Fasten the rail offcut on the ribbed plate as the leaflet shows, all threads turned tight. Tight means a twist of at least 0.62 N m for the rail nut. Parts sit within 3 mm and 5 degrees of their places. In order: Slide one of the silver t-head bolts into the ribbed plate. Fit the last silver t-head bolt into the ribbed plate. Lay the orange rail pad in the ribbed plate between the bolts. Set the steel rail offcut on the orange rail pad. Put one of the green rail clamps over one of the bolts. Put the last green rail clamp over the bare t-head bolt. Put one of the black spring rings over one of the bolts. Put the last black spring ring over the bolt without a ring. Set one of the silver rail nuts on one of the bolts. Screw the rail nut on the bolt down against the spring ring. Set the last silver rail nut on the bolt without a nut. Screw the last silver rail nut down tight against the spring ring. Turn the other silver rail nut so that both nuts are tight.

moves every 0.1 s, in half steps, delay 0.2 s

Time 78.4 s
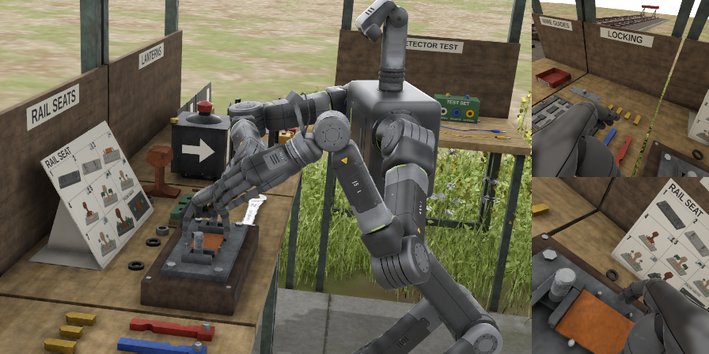C518 R475673663501600498401501513086t515497624i524597625m506599626r490541566l479539559e495622741 L496622591461577551580500561096t515512623i521394624m504394625r487393622l472396602e577651578

R497446593499498499500m500499500e487468586
R494452599e494474596
R491458602e501480598
R488466605e508484599
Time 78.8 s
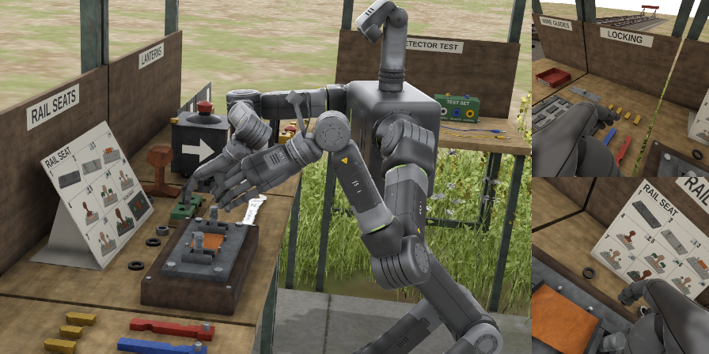C518 R474662682501600497401502512085t515497624i524597625m506597625r490541566l479539559e492616760 L496621591461577551580500561096t515512623i521394624m504394625r487393622l472396602e577650578

R486472605500500497500e515486600
R481476606e524486603
R480482607e532490603
R477482605499500499500e539492599
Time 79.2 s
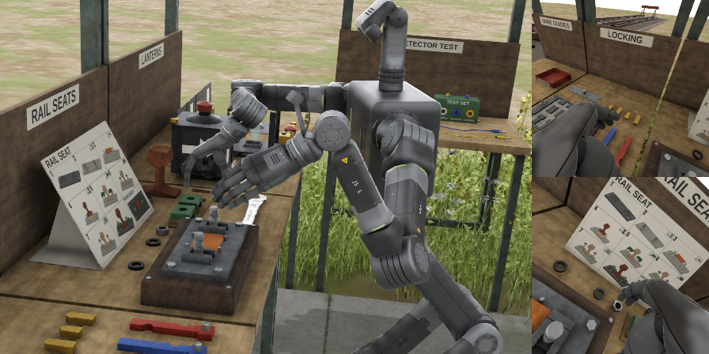C518 R471656701502600497401503512085t515497624i524597625m506597625r490541566l479539559e494614776 L496622591461577551580500561096t515512623i521394624m504394625r487393622l472396602e577651578

R473488606e545496593
R470492606e551498591
R467492606e553498582
R464496606499500499500e556498574
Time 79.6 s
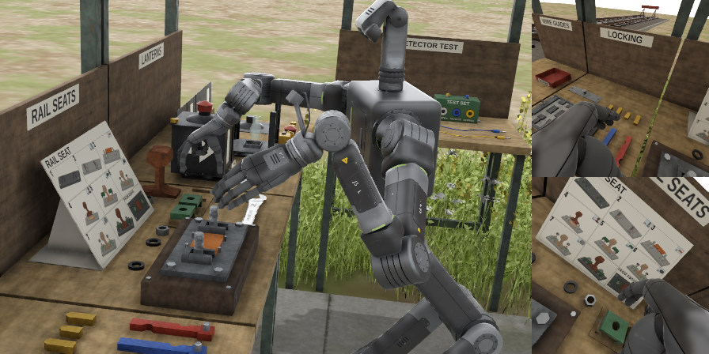C518 R466653723503600496401504512085t515497624i524597625m506597625r490541566l479539559e502612798 L496621591461577551580500561096t515512623i521394624m504394625r487393622l472396602e577651578

R461498603e558498569
R460496602e554498557
R456498600500498500500e549498547
R453496597
